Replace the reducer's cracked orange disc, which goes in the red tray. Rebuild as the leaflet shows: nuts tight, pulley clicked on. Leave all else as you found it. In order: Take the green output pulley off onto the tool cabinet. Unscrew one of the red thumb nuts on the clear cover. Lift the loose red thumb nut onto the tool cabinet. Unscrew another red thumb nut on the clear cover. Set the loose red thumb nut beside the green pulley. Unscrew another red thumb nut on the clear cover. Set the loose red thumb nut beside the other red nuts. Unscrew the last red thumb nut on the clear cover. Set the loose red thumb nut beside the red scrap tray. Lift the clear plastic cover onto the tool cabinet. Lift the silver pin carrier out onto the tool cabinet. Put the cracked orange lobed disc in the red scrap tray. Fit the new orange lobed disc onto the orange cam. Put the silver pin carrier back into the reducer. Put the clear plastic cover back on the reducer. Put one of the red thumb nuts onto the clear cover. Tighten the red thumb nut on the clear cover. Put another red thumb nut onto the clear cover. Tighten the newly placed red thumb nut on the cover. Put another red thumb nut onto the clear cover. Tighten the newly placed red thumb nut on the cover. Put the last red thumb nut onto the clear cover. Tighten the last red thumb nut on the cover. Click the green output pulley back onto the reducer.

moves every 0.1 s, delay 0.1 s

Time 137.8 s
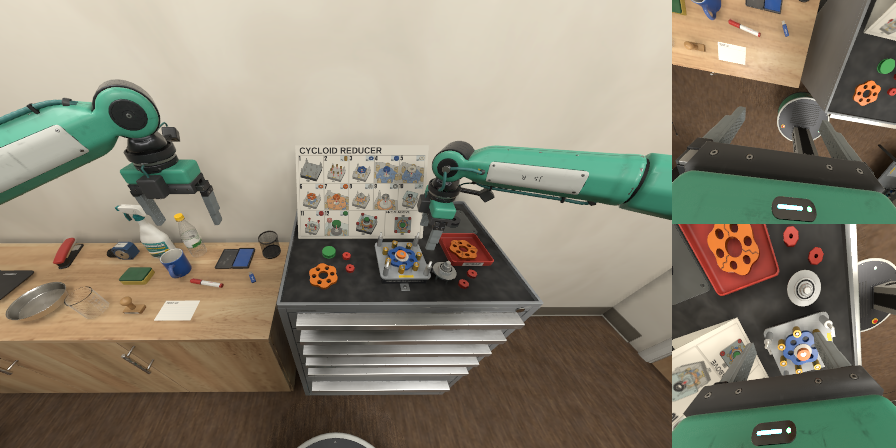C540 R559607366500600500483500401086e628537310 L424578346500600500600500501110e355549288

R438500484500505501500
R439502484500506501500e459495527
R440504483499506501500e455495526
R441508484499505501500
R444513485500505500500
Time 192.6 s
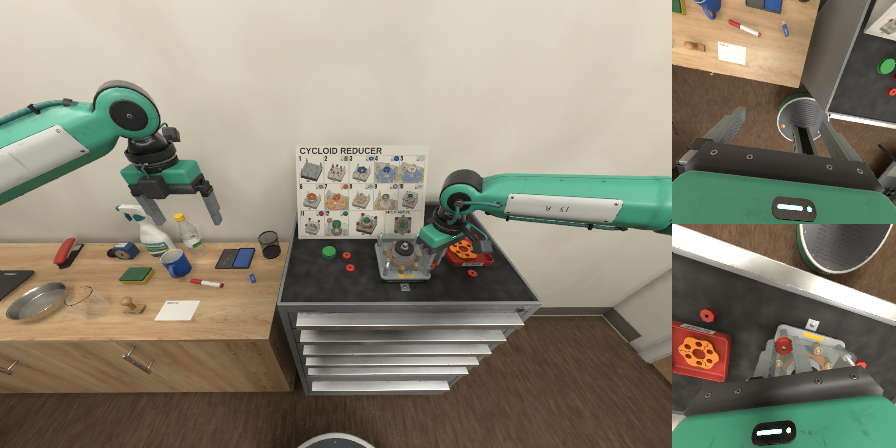C540 R564615348500600500403500474023e640540299 L424579346500600500600500501110e355549288

R501500499499558500500
R501500499500558500500e498495501
R501500499500557500500
R501500499500554500500
R501500499500534500500e499498501
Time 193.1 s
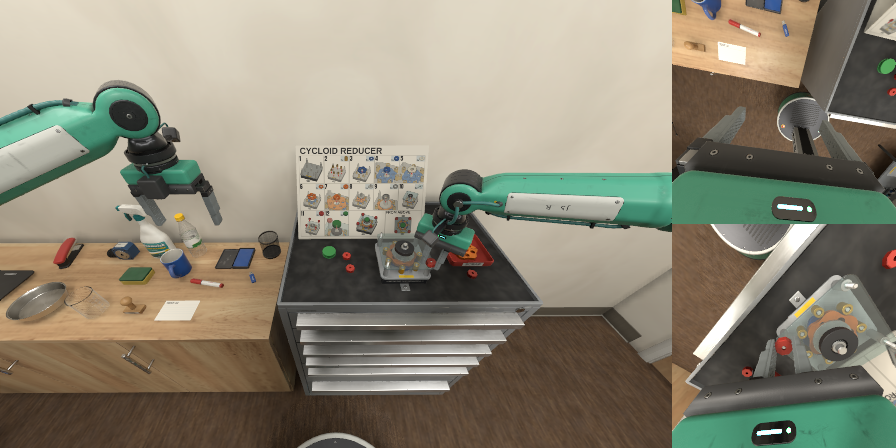C540 R564615348500600500430500572023e639538299 L424579346500600500600500501110e355549288

R501499499500513500500
hold
hold
R501500499500501500510
R501500499500501500508
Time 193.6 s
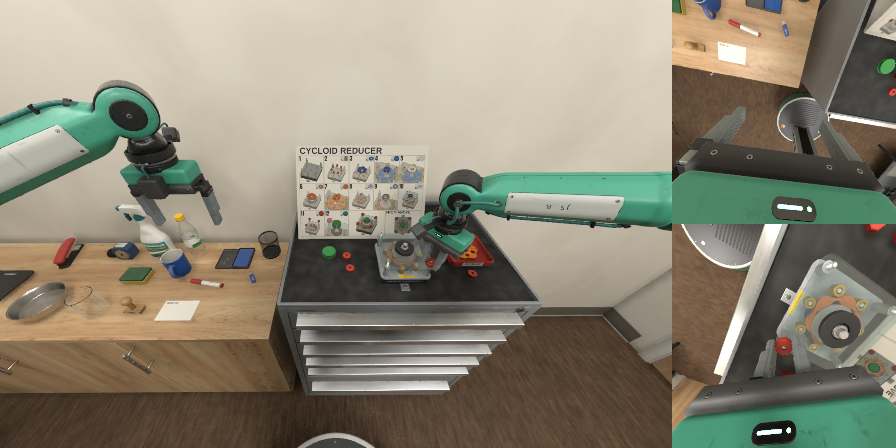C540 R564615348500600500438500579027e639538299 L424579346500600500600500501110e355549288

R501499499
R501496499500500500500
R500489499500498500500
R498482500500494500500
R492481502500487500500
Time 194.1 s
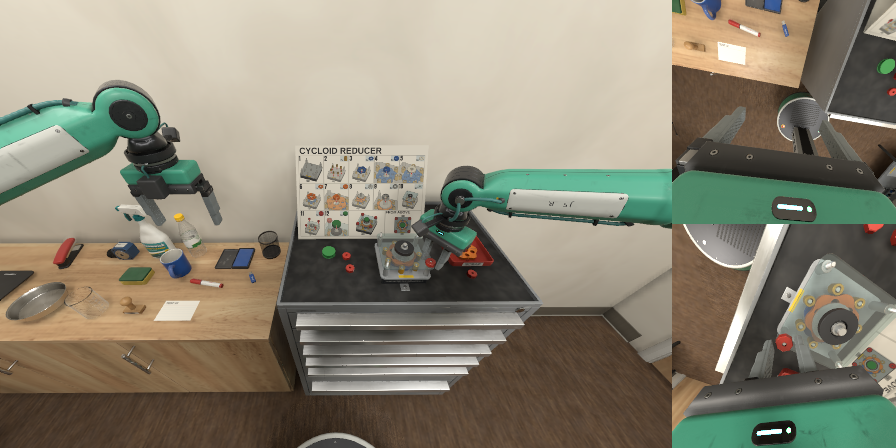C540 R563611348500600500436500576031e639536298 L424578346500600500600500501110e355549288

R483485506500479500503e486491513
R468491513500468500500e473492526
R456495518500458500500e464497535
R448501520500452500500e457502539
R446506521501449501500e454506538
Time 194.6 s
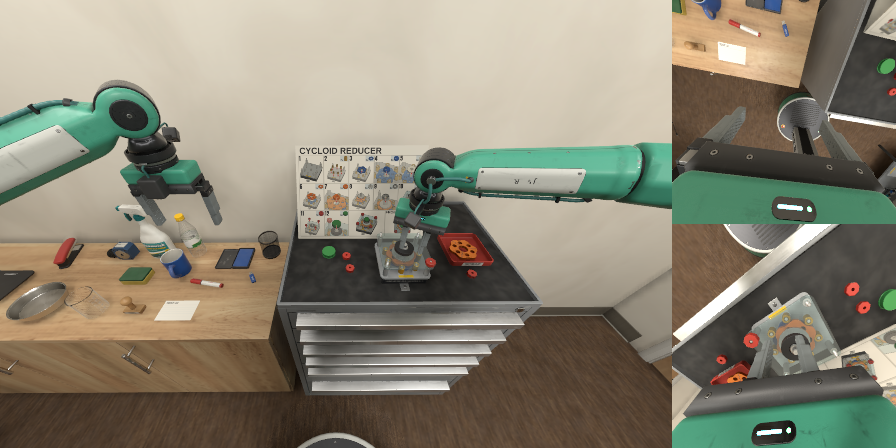C540 R545607356501600499402501521034e624534312 L424579346500600500600500501110e355549288

R446511521501448501500e452511536
R448515520501449501500e454516532
R452520519501451501500e455520528
R458524517501454501500e459522523
R468526513501461501500e468522517
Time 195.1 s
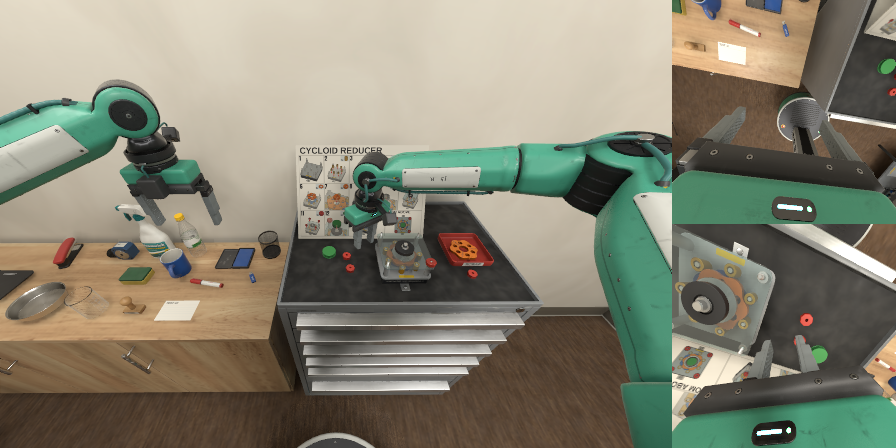C540 R518616368501600499426500433034e599542329 L424578345500600500600500501110e355549288

R479525509501468501500
R490521504501479501500
R497516501501488501500
R500509499
R501503499
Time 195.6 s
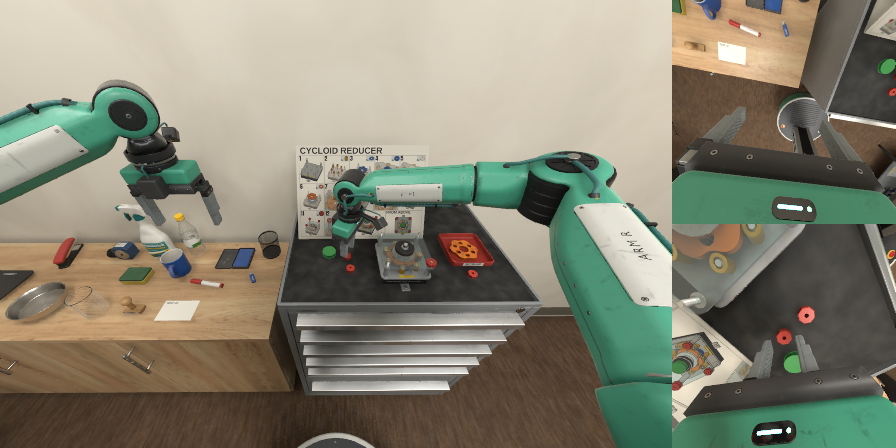C540 R511626371500600500454500411034e592549332 L424578345500600500600500501110e355549288

hold
hold
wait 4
R502499499
hold
hold
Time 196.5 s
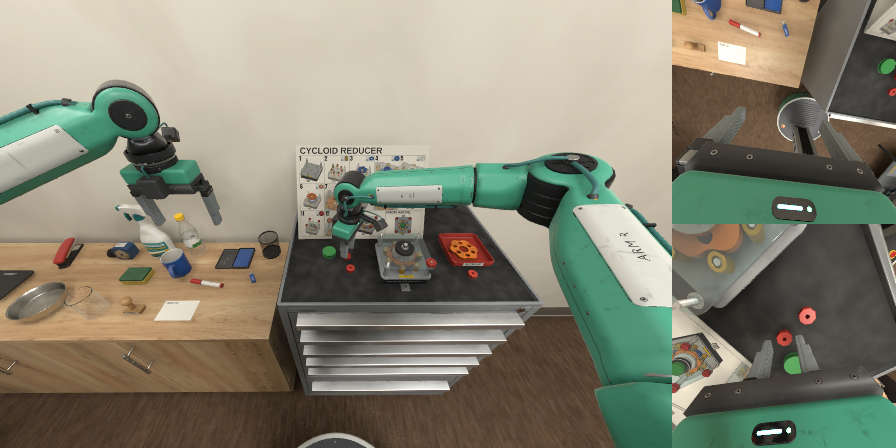C540 R512627371500600500453500411034e593549332 L424579345500600500600500501110e355549288

hold
R501506498500499500500
R501511498
R501512498
R501509499
R501506499
